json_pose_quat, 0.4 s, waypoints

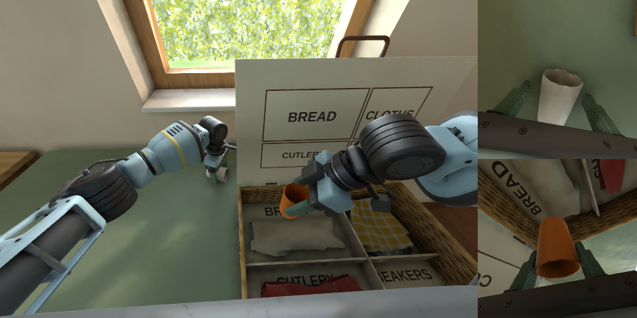R 372 -137 204, 16 45 -88, -95 32 -1, 56. L 603 52 33, -1 -2 -100, -93 37 0, 85. Base. Head -3 46. Camera 185 -4 534, 70 -4 -72, -5 -100 0
{"right": {"position": [0.372, -0.137, 0.204], "rotation": [0.200, -0.568, 0.786, 0.139], "gripper": 0.056}, "left": {"position": [0.603, 0.052, 0.033], "rotation": [0.008, 0.563, -0.826, 0.006], "gripper": 0.085}, "base": [0.000, 0.000, 0.000], "head": [-0.051, 0.797]}

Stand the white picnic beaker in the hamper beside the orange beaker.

{"right": {"gripper": 0.054}, "left": {"position": [0.601, 0.052, 0.017], "gripper": 0.086}, "head": [-0.050, 0.795]}
